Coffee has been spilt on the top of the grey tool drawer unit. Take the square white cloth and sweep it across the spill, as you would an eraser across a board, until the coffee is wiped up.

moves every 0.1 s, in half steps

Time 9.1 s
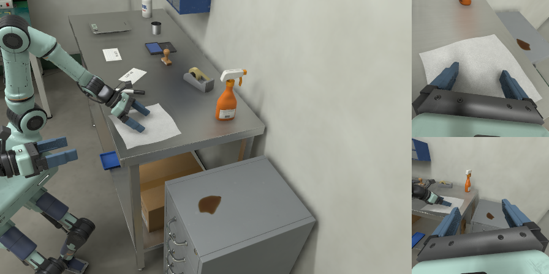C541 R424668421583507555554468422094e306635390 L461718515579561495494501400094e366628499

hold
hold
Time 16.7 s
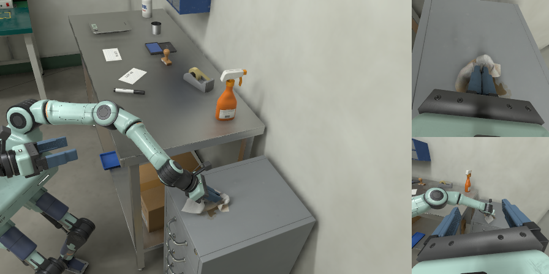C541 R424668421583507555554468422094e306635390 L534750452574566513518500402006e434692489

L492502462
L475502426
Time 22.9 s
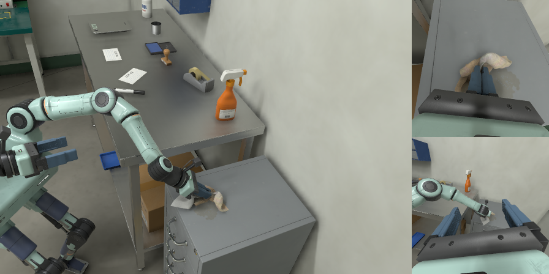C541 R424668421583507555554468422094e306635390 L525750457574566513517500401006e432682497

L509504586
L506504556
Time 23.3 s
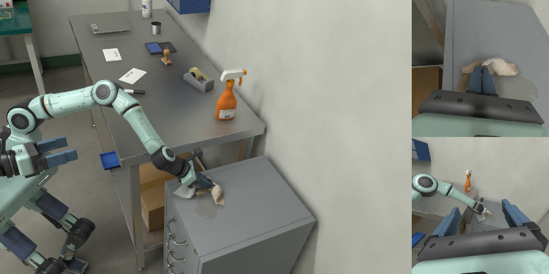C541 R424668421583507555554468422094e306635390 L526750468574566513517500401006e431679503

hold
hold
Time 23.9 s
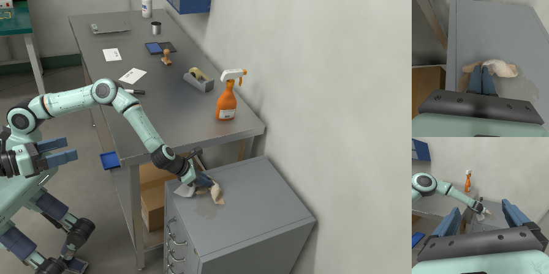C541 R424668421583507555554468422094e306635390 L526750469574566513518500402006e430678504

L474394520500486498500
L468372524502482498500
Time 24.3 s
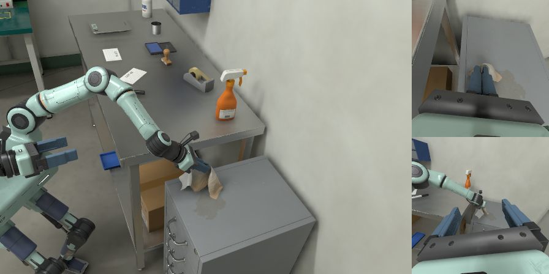C541 R424668421583507555554468422094e306635390 L521731472573565520527500404006e425667506

L460352530500478500500
L454354534500478498500
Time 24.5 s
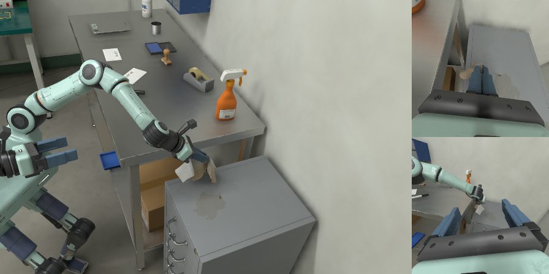C541 R424668421583507555554468422094e306635390 L518720475572565525532500405006e421661507

L448358540502476498500
L434366549502474498500
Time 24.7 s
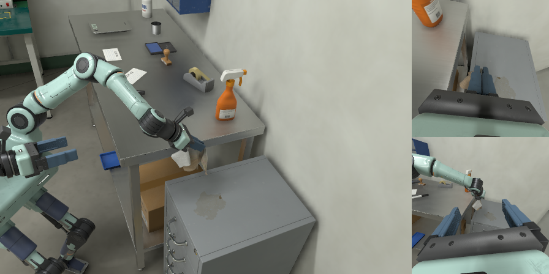C541 R424668421583507555554468422094e306635390 L515709478571564529538500408006e417656508

L422378557502476498500
L407398567500478498500
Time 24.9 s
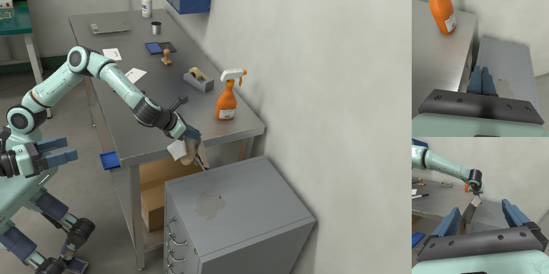C541 R424668421583507555554468422094e306635390 L509699481569564534544500410006e412651509

L395418579500484500500
L385444585500486500500
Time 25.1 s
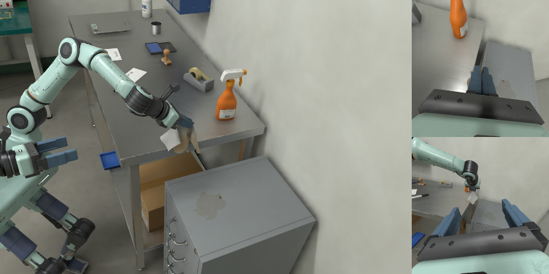C541 R424668421583507555554468422094e306635390 L502692487568563537548500412006e404645512

L379464589500488500500
L375486591502488500500
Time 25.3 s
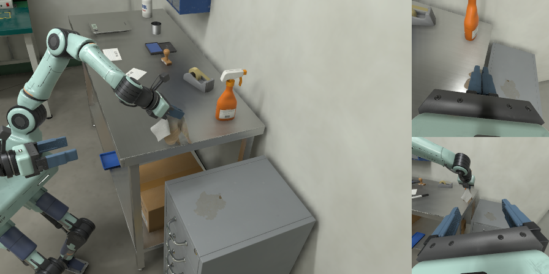C541 R424668421583507555554468422094e306635390 L493688494567563539551500414006e394639515

L373502593502488502500
L373524591500490502500
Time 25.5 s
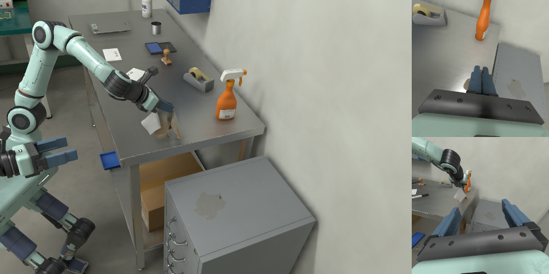C541 R424668421583507555554468422094e306635390 L483687501566563541553500415006e384634517

L379544587
L391572577498502502500
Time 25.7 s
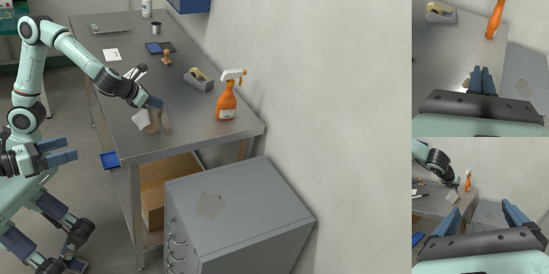C541 R424668421583507555554468422094e306635390 L474689507565563543555500417006e373631518

L405594567498508502500e406484493
L424608551498512504500
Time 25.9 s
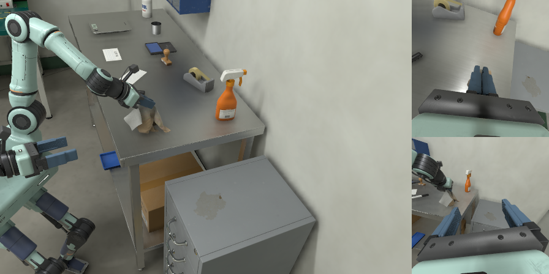C541 R424668421583507555554468422094e306635390 L466696513565563542554500416006e365630518

L442612539498514504500
L460600522498512504500
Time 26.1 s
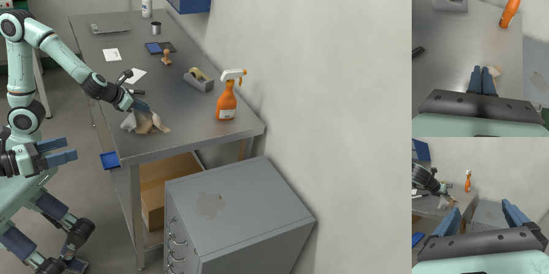C541 R424668421583507555554468422094e306635390 L461704517566564539551500414006e361629517

L474584514500510504500
L486556506
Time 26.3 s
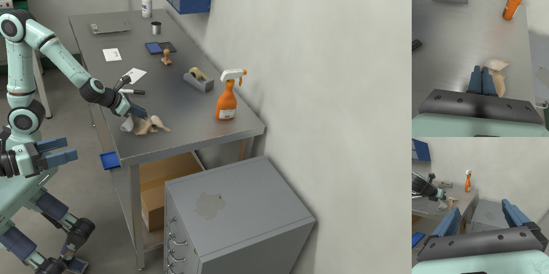C541 R424668421583507555554468422094e306635390 L458711518567564537548500412006e362629517

hold
hold
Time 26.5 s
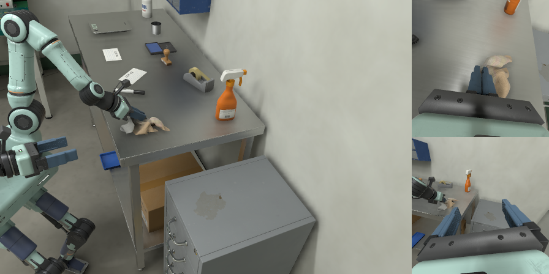C541 R424668421583507555554468422094e306635390 L458714518567565536547501412006e364629517

hold
hold
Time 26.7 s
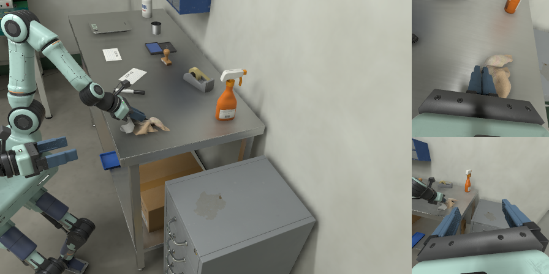C541 R424668421583507555554468422094e306635390 L458715518567565536547501412006e364629517

hold
hold
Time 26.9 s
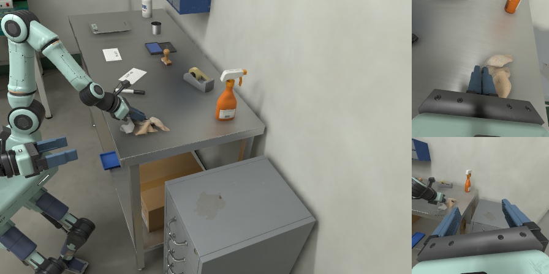C541 R424668421583507555554468422094e306635390 L458715519567565536547501412006e364629517

L504480496500508500500
L508462492498516502500
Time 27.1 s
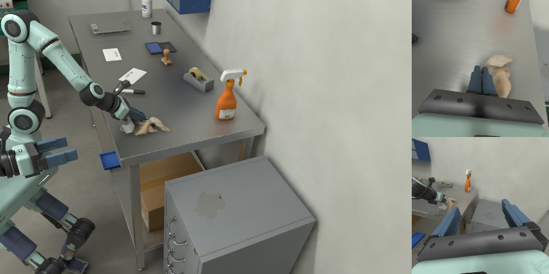C541 R424668421583507555554468422094e306635390 L458715518567565536547501412006e364629517

L516434482498526504500
L524416474498536504500
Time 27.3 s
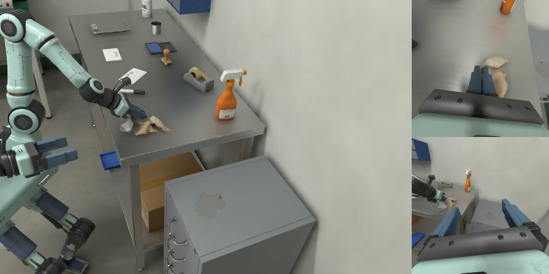C541 R424668421583507555554468422094e306635390 L458711518568566532542501409006e360629517

L534404462498544504500
L544404452498550504500
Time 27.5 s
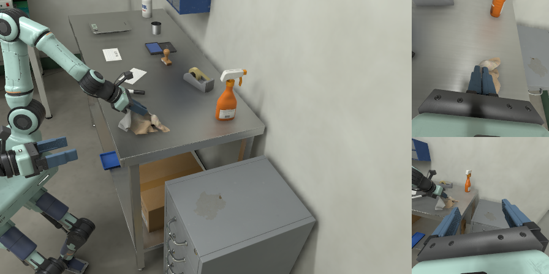C541 R424668421583507555554468422094e306635390 L461704515570567524532501405006e356629518

L553412442498552506500
L561424433498552506500
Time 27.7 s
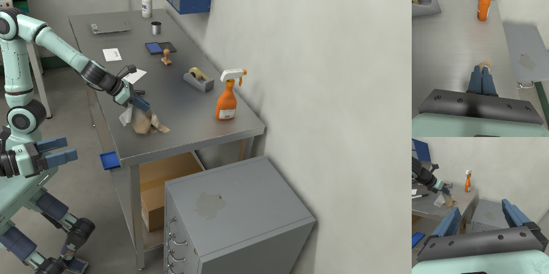C541 R424668421583507555554468422094e306635390 L463698512572568517523500403006e355630521

L575438421500546506500
L587450411500540504500
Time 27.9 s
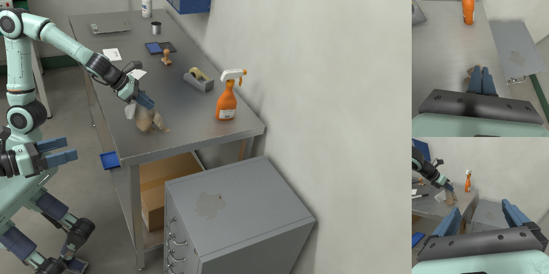C541 R424668421583507555554468422094e306635390 L469691506572569505506500400006e358631525

L599464401500530502500
L607478395500524500500
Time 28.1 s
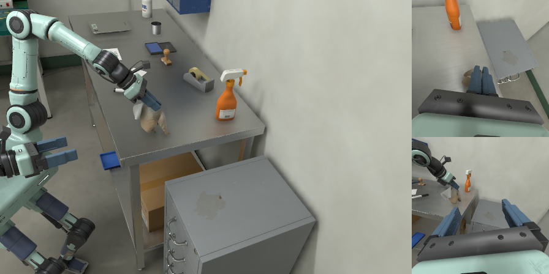C541 R424668421583507555554468422094e306635390 L477688499571570498497500400006e366632525

L611492393500518500500
L613502391500514500500
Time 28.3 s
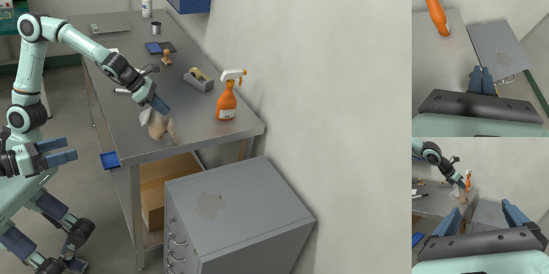C541 R424668421583507555554468422094e306635390 L485687491571570494492500400006e375633522

L611514393500512498500
L611526395500512498500
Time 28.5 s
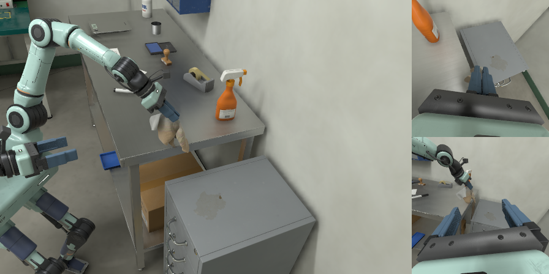C541 R424668421583507555554468422094e306635390 L494687482570570492488500401006e385635518

L607544399
L603560403
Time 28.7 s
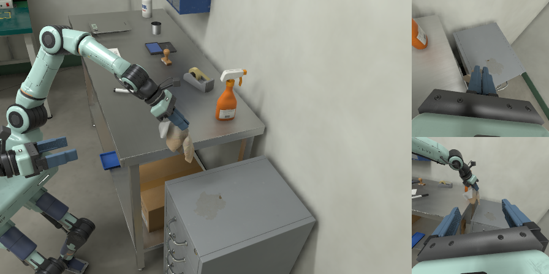C541 R424668421583507555554468422094e306635390 L502690474570570490485500401006e394638513

L595580411498496496500
L587598421498490496500
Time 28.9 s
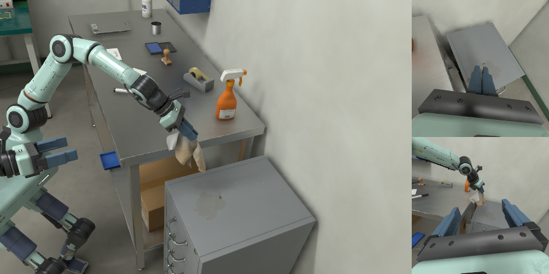C541 R424668421583507555554468422094e306635390 L510695467571570490485500401006e403643508

L577612433498486494500
L569622439500484494500
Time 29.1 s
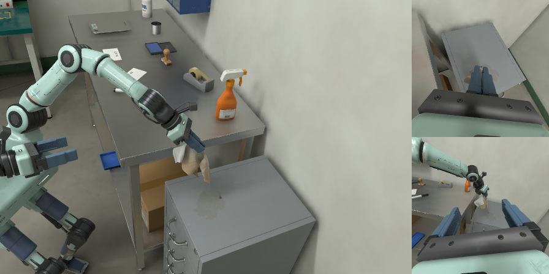C541 R424668421583507555554468422094e306635390 L516703462571569492489500401006e410648502

L564630445500484494500
L560634449500484494500
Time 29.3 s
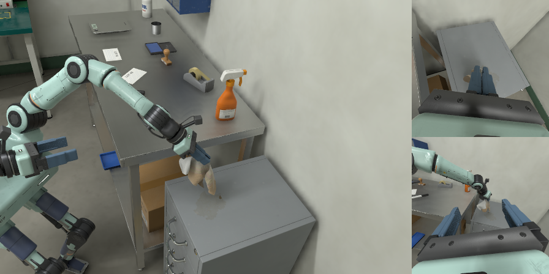C541 R424668421583507555554468422094e306635390 L521713457573568495493500400006e415654496

L558634451500484494500
L558634453500484494500
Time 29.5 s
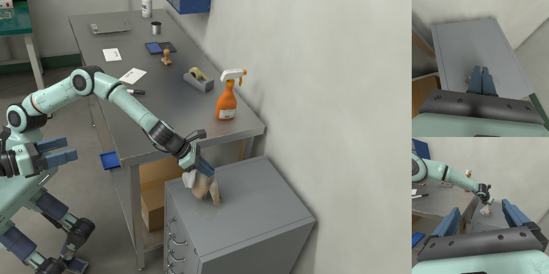C541 R424668421583507555554468422094e306635390 L526723453574568498497500400006e420661490

L554626454500486494500
L548616460500486496500
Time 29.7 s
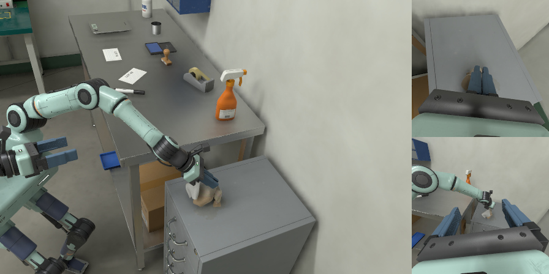C541 R424668421583507555554468422094e306635390 L530733449575567501501500400006e424670483

L540598468498488496500
L532576476
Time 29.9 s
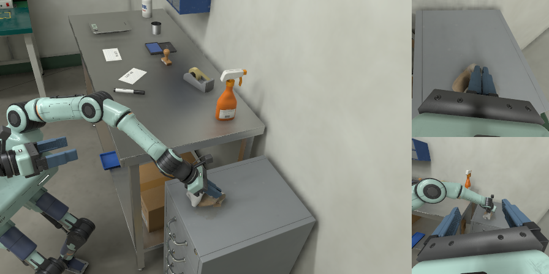C541 R424668421583507555554468422094e306635390 L534741446575566503504500400006e427679479

L520550484
L510526492500498498500
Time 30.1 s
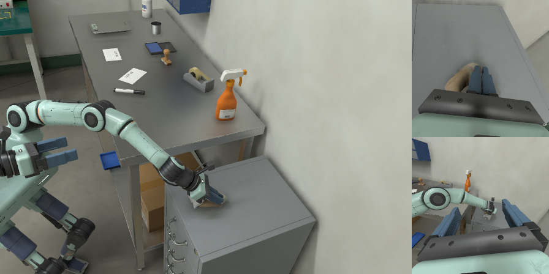C541 R424668421583507555554468422094e306635390 L536746445575566504506499400006e429685476

hold
L502504500
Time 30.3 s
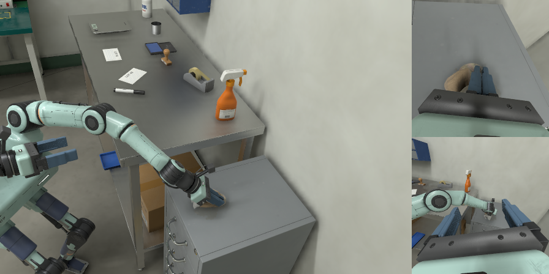C541 R424668421583507555554468422094e306635390 L536748445576565505506500400006e429686476

hold
hold
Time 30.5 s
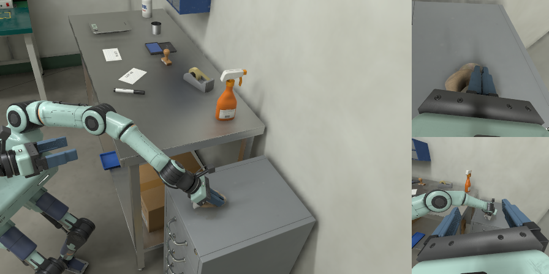C541 R424668421583507555554468422094e306635390 L536748444576565505506500400006e429686476

L500500500
L502500502
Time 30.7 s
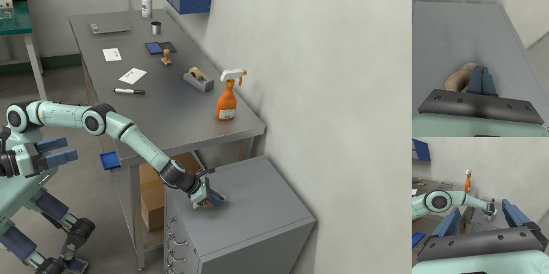C541 R424668421583507555554468422094e306635390 L536748444576565505507500400006e429686476

L508500518
L518502538500498502500
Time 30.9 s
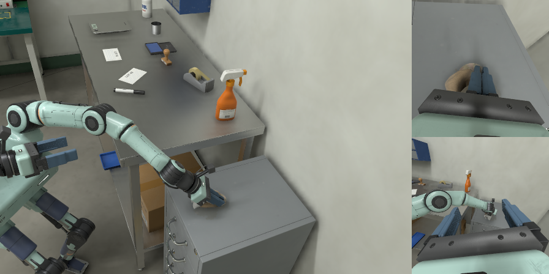C541 R424668421583507555554468422094e306635390 L536748445576565505506500400006e429686476

L529502560
L535504574
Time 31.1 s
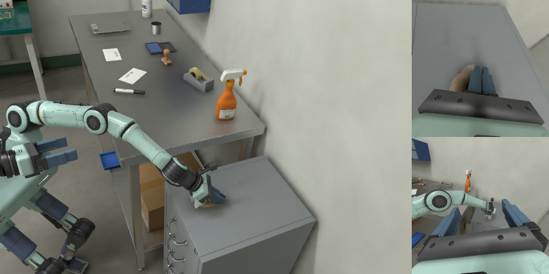C541 R424668421583507555554468422094e306635390 L538748449575565505507500400006e430687478

L535504576
L531502566
